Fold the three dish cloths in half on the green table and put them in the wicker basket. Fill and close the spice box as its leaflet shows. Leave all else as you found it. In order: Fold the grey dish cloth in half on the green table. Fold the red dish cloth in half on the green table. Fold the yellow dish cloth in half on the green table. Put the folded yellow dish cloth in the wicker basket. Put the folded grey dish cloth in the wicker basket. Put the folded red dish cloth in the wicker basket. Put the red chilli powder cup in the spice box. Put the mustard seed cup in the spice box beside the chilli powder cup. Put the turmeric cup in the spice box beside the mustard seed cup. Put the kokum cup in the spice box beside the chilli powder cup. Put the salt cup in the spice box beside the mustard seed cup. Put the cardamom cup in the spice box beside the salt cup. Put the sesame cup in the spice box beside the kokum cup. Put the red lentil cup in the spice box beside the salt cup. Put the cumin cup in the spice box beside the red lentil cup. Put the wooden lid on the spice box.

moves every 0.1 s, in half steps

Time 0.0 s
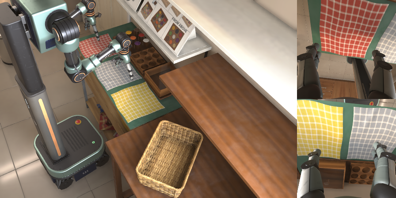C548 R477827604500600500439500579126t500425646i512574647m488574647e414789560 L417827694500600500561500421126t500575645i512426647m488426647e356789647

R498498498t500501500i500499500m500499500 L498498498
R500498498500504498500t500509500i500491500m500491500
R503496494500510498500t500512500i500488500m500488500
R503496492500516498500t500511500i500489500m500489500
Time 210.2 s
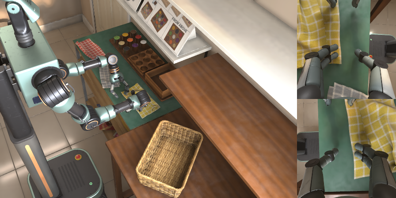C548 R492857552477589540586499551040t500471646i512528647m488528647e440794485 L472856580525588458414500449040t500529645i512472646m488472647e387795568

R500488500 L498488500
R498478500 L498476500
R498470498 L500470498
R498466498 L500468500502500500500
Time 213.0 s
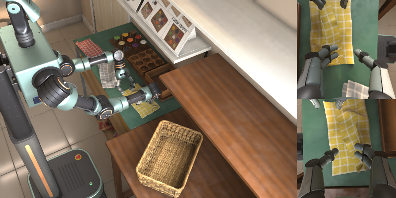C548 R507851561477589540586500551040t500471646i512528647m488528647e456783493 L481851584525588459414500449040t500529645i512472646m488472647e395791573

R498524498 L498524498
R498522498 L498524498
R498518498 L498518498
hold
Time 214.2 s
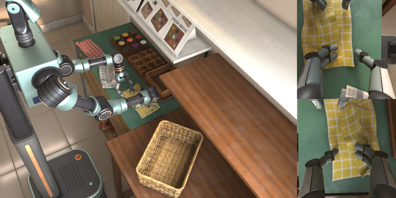C548 R505857560477588541586499551041t500471646i512528647m488530647e455785492 L480857584525587458414501449041t500529645i512472646m488470647e395792573

R483500492 L489500495
R483500492 L489500495
R483500492m500497500 L489500495m500503500
R483500492 L489500495m500503500
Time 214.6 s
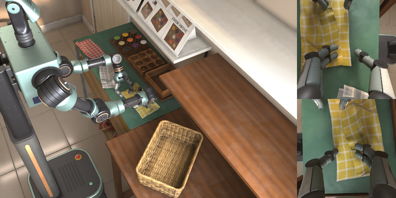C548 R502857559477588541586499551041t500471646i512528647m488529647e451787491 L478857583525587458414501449040t500529645i512472646m488471647e393793572

R481502492m500496500 L489500495m500504500
R481500492 L489500495
R481500492 L489502495
R481502492 L489502495
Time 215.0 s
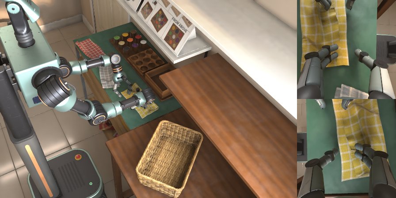C548 R499857557477588541586499551040t500471646i512528647m488528647e448789489 L476857582526587458414501449040t500529645i512472646m488471647e391793571

R481502492 L489502493
R481502492m500497499 L489502493m500505499
R481502494 L487502494m500506499
R483500494 L487502494
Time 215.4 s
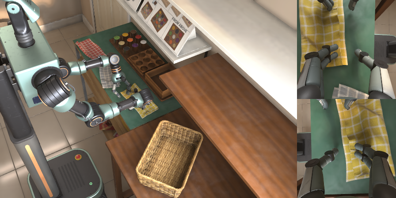C548 R496857556477588541586499551040t500471646i512528647m488528646e444791488 L475857582526587458414501449041t500529645i512472646m488471647e389794570

R483500492 L489502495
R485500492 L490500495m500505499
R487500494m500498500 L490500495
R489500495 L492502495
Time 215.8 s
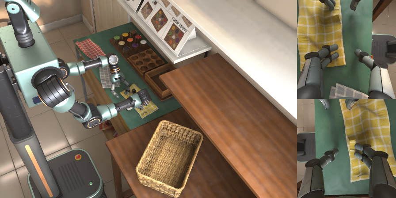C548 R493857555477588541586499551040t500471646i512528647m488527646e441792487 L473857581525587458414501449039t500529645i512472646m488474646e388795569

R490500495 L494500497
L494500497
Rm500499500 L496498498m500502500
R496488498 L498488498m500501500
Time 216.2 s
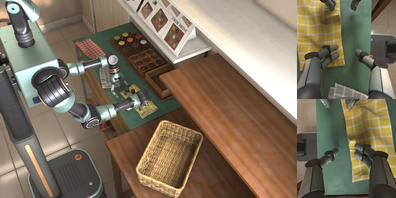C548 R492857555477588541586499551040t500471646i512528647m488527646e440793487 L473857581525587458414500449039t500529645i512472646m488474646e388795569

R496476498 L498476498
R498464500500500498500 L500464500502500500500m500498500
R500460498m500501500 L500460502m500497500
R509460493498500496500 L503458510504500498500
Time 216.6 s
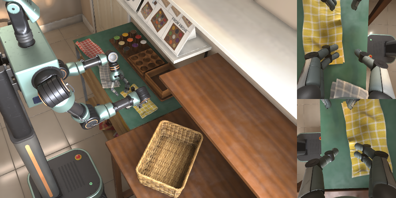C548 R492850554477589541586499551039t500471646i512528647m488527646e439793487 L473850581525588459414501449039t500529645i512472646m488474646e387795568

R517462488499500494500 L506462519508500499500
R524464485499500494500 L509464527508500499500
R528468481499500494500 L511468529506500501500
R528474479498500496500 L511474531506500501500
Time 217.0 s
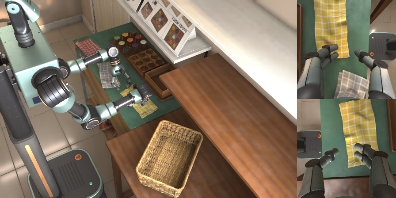C548 R497843551481590539586496551040t500471646i512528647m488528646e441793486 L475843586525590464414504449040t500529645i512472646m488472646e390794570

R524480483498500496500 L509480527506500499500
R513488489 L504490515
hold
L498498500
